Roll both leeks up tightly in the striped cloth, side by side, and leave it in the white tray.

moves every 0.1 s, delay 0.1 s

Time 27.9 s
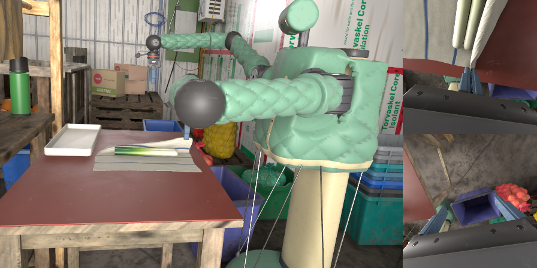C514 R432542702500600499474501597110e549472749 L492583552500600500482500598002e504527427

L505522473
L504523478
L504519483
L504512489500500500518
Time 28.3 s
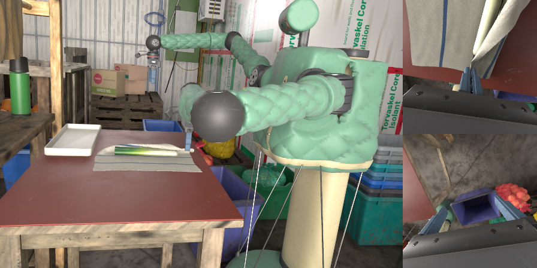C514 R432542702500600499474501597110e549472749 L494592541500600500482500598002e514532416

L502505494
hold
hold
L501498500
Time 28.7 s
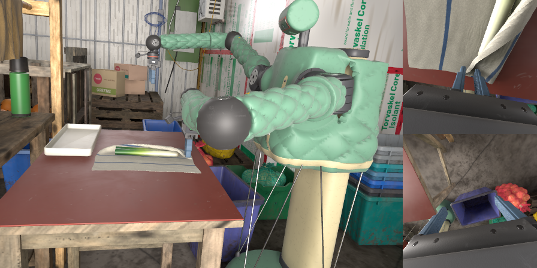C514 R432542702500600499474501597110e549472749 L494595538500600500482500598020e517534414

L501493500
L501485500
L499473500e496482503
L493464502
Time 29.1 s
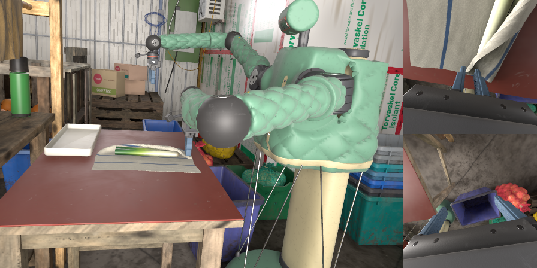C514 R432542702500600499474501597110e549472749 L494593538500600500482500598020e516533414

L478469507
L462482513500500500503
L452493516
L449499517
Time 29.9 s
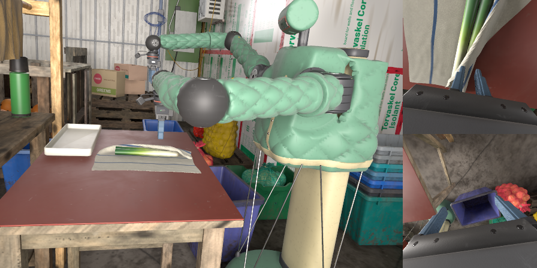C514 R432543702500600499474501597110e549472749 L464582547501600500482500598023e504526428

L450500516e480502532
L450501517500500501503e480504534
L449501517e481503534
L450500516e481503537
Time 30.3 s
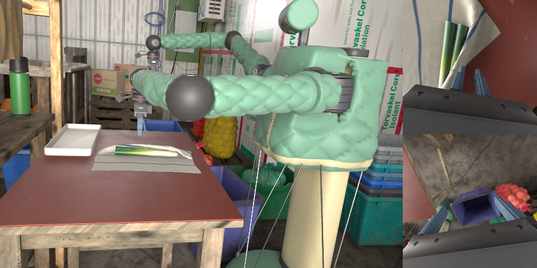C514 R432543702500600499474501597110e549471749 L442582554501600500482500598023e496525439

L454501515e483502535
L459500514
L471500509
L482498505
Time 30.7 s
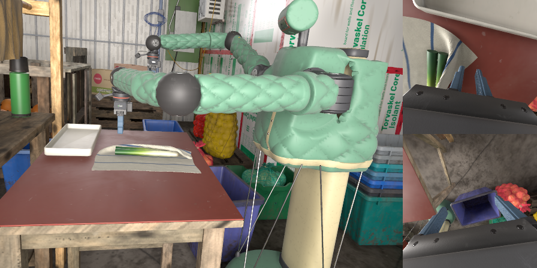C514 R432543702500600499474501597110e549472749 L422583560501600500482500598026e489525452

L492499501
L499499500
hold
hold
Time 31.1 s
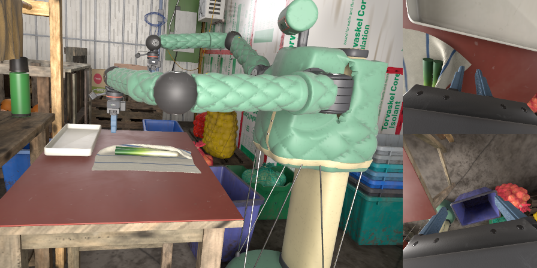C514 R432542702500600499474501597110e549472749 L417583561500600500482500598026e487525456

L503504499
L505509499500501500500
L508518497500502500500
L510524496500503500500
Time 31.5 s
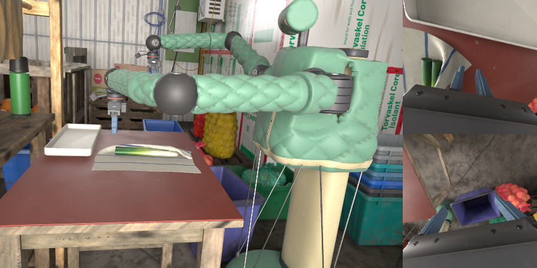C514 R432542702500600499474501597110e549472749 L418585561500600500482500598026e487526455

L509527497
L506523498
L502516499
L501510499500501500494
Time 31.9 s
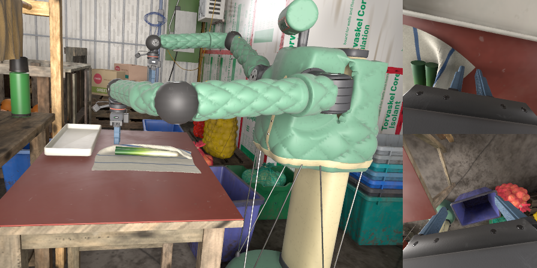C514 R432542702500600499474501597110e549472749 L421596561500600500485500599026e488531454

L502504498
L502501496501500500490
L502501495
L502501495500500500492
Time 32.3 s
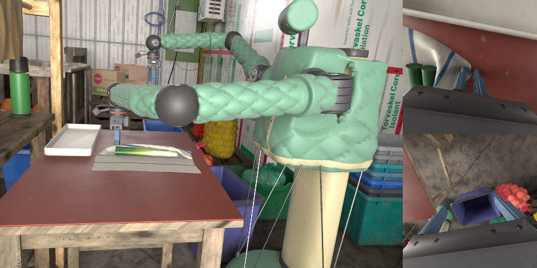C514 R432542702500600499474501597110e549472749 L421598560500600500486500599015e489533453

L502501495
L501502496
L501501497
hold
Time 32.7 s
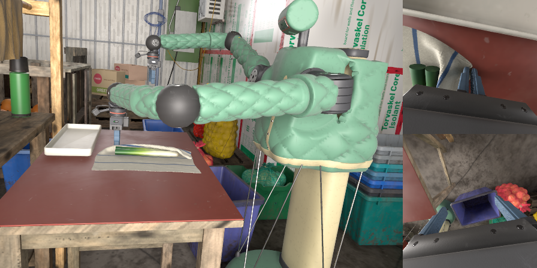C514 R432542702500600499474501597110e549472749 L421598558500600500486500599006e489533452

hold
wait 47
L500497497
L498490495
L495478492500500500495
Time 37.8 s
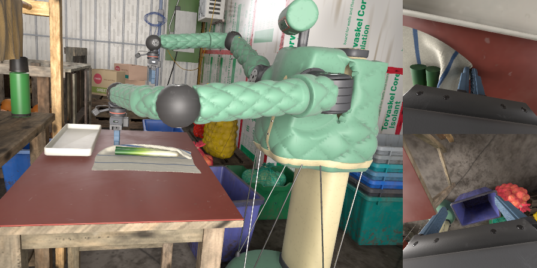C514 R432542702500600499474501597110e549472749 L421598558500600500486500599005e490533452

L493468487
L492466476
L491470465
L492482458
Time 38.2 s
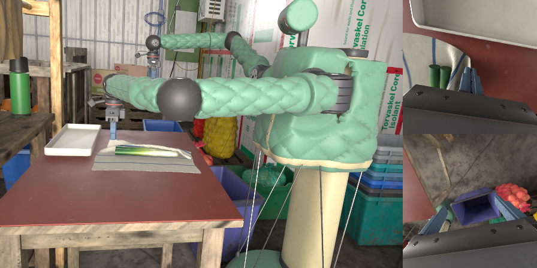C514 R432542702500600499474501597110e549472749 L418588552500600500486500599002e491527448

L495494457
L498507462
L501516467
L503522474
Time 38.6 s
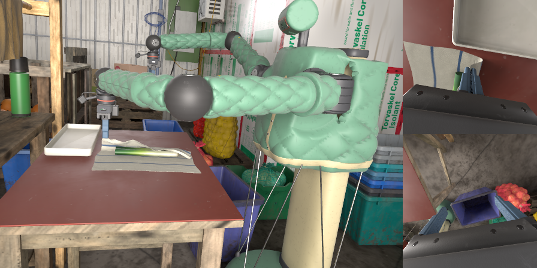C514 R432542701500600499474501597110e549472749 L416584535500600500486500599002e497525438

L503522478
L503518484
L502512490500500500518
L502505495
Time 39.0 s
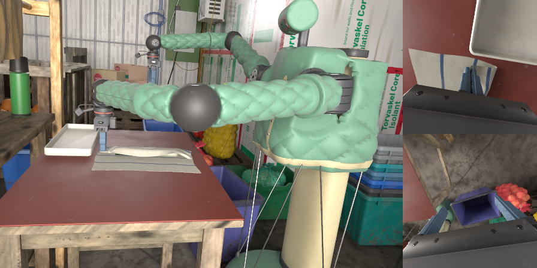C514 R432542702500600499474501597110e549472749 L417594526500600500486500599002e501530432

hold
L501498499
L501497499
L501493499
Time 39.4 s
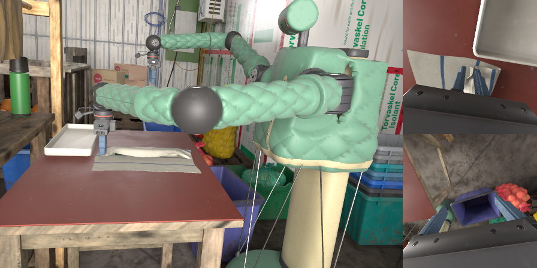C514 R432542702500600499474501597110e549472749 L417595525500600500486500599020e502531431

L501487499
L501476498
L502468495500500501503
L506472481
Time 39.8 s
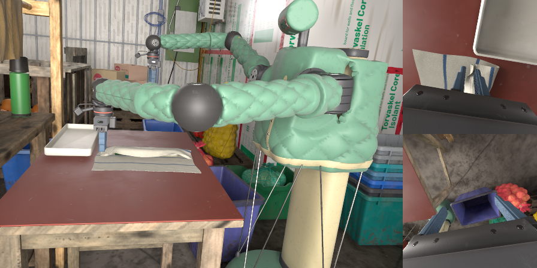C514 R432542702500600499474501597110e549472749 L417591524500600500486500599020e502528431

L510483465500500500503
L512496455
L512503453
L511507457e520502477
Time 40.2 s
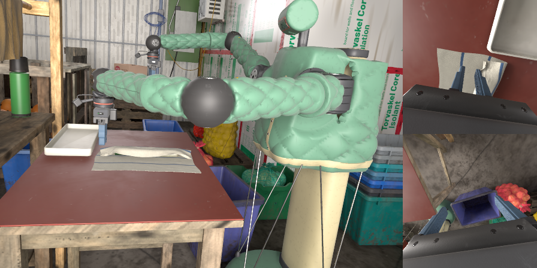C514 R432542702500600499474501597110e549472749 L420583512500600500486500599023e509525421

L510506463
L508504473500500500503
L506502484
L503499493
